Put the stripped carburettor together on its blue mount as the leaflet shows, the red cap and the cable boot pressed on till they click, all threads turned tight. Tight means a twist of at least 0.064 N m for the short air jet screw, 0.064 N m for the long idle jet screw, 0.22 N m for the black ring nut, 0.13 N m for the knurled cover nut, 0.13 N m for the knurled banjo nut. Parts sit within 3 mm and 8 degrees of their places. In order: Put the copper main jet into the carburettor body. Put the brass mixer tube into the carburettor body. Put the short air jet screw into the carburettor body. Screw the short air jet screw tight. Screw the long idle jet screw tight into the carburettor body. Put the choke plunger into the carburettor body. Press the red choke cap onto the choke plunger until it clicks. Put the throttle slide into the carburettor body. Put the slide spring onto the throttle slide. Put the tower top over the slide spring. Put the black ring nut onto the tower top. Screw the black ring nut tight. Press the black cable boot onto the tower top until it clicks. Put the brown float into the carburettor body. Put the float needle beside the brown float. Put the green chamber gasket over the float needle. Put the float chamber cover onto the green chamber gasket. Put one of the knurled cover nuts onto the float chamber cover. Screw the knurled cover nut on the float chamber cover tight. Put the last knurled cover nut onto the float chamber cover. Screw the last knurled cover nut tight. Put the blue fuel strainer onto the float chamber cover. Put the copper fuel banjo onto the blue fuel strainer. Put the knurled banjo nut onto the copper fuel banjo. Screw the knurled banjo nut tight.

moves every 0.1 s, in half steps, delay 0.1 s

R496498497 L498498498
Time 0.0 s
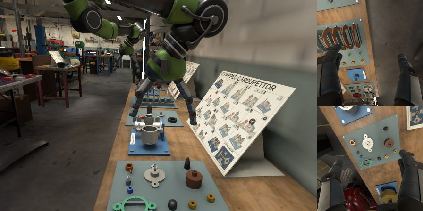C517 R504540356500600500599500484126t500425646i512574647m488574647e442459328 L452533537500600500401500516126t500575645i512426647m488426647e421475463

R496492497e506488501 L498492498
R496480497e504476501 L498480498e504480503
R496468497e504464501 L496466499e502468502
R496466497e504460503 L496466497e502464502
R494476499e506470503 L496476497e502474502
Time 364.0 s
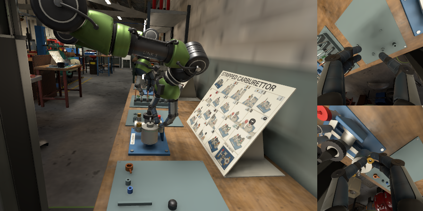C517 R505561396490599499572507431008t500485644i512509646m488511646e444484358 L488549468514597519443524421040t500529646i512472646m488472646e404489458

R498500500488612499500
R496498500488614499500i500493497
R496498500490614499500i500496498m500488496
R496498500490614497500t500509497i500497499m500487495
R496498500490608497500
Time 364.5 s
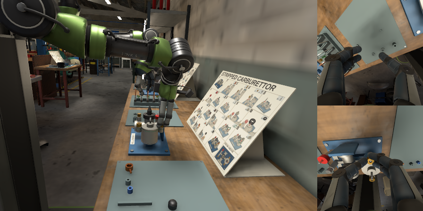C517 R506561396489599498492498400005t500486644i512505645m488511647e429488353 L487549468514597519443524421040t500529646i512472646m488472646e404489458

R496498502494574498500
R496498502498538500500t500506498i500498499m500490496
R496496502t500502500i500499500m500497499
R496496502500496500500t500499500i500501500m500501500
R496496502504460500500t500498500i500502500m500502500
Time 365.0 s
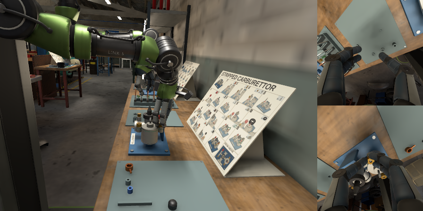C517 R506561396490599499461495408007t500485644i512507646m488513647e424488352 L488549468514597519443524421040t500529646i512472646m488472646e404489458

R494496502508424500500t500497499i500502499
R494498502512398501500t500498500
R496498500512390501500t500499500
R496496500512388503500t500502500
R496496500512388503500t500504500i500497499
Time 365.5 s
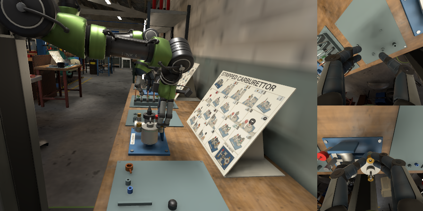C517 R505561396490600499533502406012t500483644i512511646m488514647e435487355 L488549468514597519443524421040t500529646i512472646m488472646e404489458

R496496500512388503500
R496498500512394503500t500496501i500501500m500495499
R496498500508428502500m500494499
R498500500504466502500t500496501m500494500
R498500500t500502500i500498500m500499499
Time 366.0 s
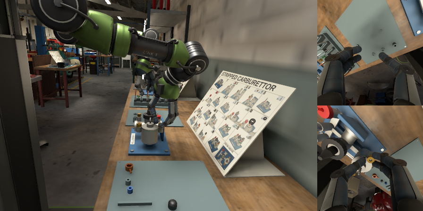C517 R505560396490599499584508447014t500481645i512513646m488511647e446483360 L488549468514597519443524421040t500529646i512472646m488472646e404489458

R498500500500504500500t500508498i500495498m500495497
R498500500496538500500t500512496i500491497m500492496
R498500500492576500500t500510496i500491496m500491496
R500500500488604499500t500509496i500491497m500491496
R500500500488612499500i500492497
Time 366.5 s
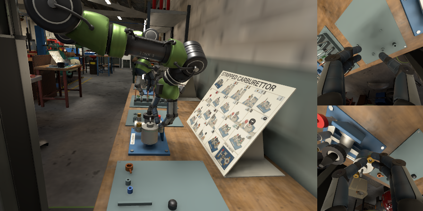C517 R505561396489599499559505419007t500485644i512510645m488510646e441485357 L487549468514597519443524421040t500529646i512472646m488472646e404489458

R500500500488612497500t500509497
R500500500488612497500t500508498i500494498m500492497
R502500500488612497500t500506498i500495498m500493497
R502500500490606497500t500508497i500494498m500492497
R502498500494572498500t500509496i500493497m500491496
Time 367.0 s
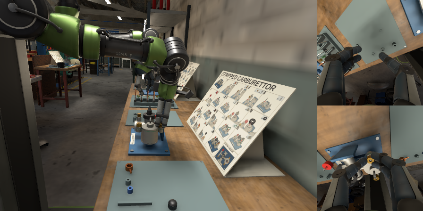C517 R505561396489599498475495403008t500485644i512510645m488510646e427488353 L487549468514597519443524421040t500529646i512472646m488472646e404489458

R500498500498536498500t500508497i500494498m500491497
Rt500505499i500496499m500493498
Rt500506498i500494498m500491496
Ri500493497m500490495
Ri500494498m500492497
R500498500t500502499i500498499m500498499
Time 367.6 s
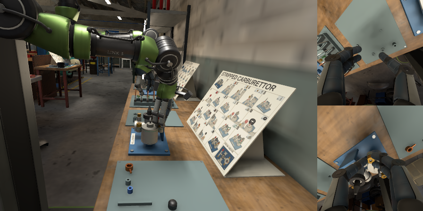C517 R505561396489599499460495409008t500486644i512510646m488511646e424489352 L487549468514597519443524421040t500529646i512472646m488472646e404489458

R500496500500492500500t500499500i500501500m500501500
R498498500504460500500t500498500i500502500m500502500
R498498500508422500500t500498500i500502500m500502500
R496498500512396501500m500501500
R498498500512386501500
